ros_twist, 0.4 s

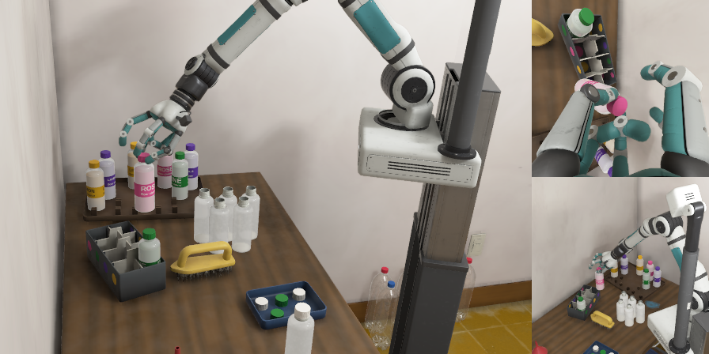R 689 251 276, 44 51 -74, 88 -43 22, 50, tips 0 -19 147, 55 -17 147, 34 46 146, -13 18 148, 20 7 93. Base. Camera 226 1565 854, 11 -90 -41, -99 -15 6

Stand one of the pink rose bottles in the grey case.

twist: {linear: {x: -0.043, y: 0.190, z: 0.050}, angular: {x: -0.01, y: -0.01, z: 0.30}}
gripper: {position: 0.035}
thumb: {thumb_x: 0.000, thumb_y: 0.000, thumb_z: 0.000}
index: {index_x: 0.000, index_y: 0.000, index_z: 0.000}
middle: {middle_x: 0.000, middle_y: 0.000, middle_z: 0.000}
ring: {ring_x: 0.000, ring_y: 0.000, ring_z: 0.000}
little: {little_x: 0.000, little_y: 0.000, little_z: 0.000}
cmd_vel: {linear: {x: 0.000, y: 0.000}, angular: {z: 0.000}}
